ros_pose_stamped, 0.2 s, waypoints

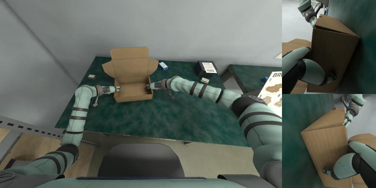R 551 -69 807, 53 20 -82, -10 98 18, 3, tips 9 38 103, 17 53 105, 3 55 106. L 524 177 810, 58 -15 -80, -14 95 -27, 14, tips 12 -36 103, 18 -62 105, 4 -63 105. Base. Head 0 49. Camera 139 -1 1346, 55 0 -83, 0 -100 0
right_pose: {position: {x: 0.5506, y: -0.0690, z: 0.8070}, orientation: {x: -0.020, y: 0.954, z: 0.101, w: 0.281}}
right_gripper: {position: 0.0032}
right_thumb: {thumb_x: 0.0094, thumb_y: 0.0381, thumb_z: 0.1027}
right_index: {index_x: 0.0167, index_y: 0.0530, index_z: 0.1045}
right_middle: {middle_x: 0.0034, middle_y: 0.0548, middle_z: 0.1055}
left_pose: {position: {x: 0.5242, y: 0.1771, z: 0.8103}, orientation: {x: -0.107, y: 0.943, z: -0.111, w: 0.295}}
left_gripper: {position: 0.0138}
left_thumb: {thumb_x: 0.0115, thumb_y: -0.0362, thumb_z: 0.1034}
left_index: {index_x: 0.0184, index_y: -0.0621, index_z: 0.1050}
left_middle: {middle_x: 0.0037, middle_y: -0.0632, middle_z: 0.1053}
base: {forward: 0.0000, left: 0.0000, turn_left: 0.000}
head: {pan: 0.001, tilt: 0.849}

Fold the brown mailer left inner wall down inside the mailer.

right_pose: {position: {x: 0.5517, y: -0.0687, z: 0.8017}, orientation: {x: -0.022, y: 0.952, z: 0.100, w: 0.287}}
right_gripper: {position: 0.0000}
right_thumb: {thumb_x: 0.0166, thumb_y: 0.0654, thumb_z: 0.0859}
right_index: {index_x: 0.0166, index_y: 0.0359, index_z: 0.0975}
right_middle: {middle_x: 0.0037, middle_y: 0.0438, middle_z: 0.1011}
left_pose: {position: {x: 0.5242, y: 0.1767, z: 0.8117}, orientation: {x: -0.104, y: 0.941, z: -0.121, w: 0.298}}
left_gripper: {position: 0.0001}
left_thumb: {thumb_x: 0.0165, thumb_y: -0.0649, thumb_z: 0.0865}
left_index: {index_x: 0.0169, index_y: -0.0477, index_z: 0.1011}
left_middle: {middle_x: 0.0035, middle_y: -0.0532, middle_z: 0.1023}
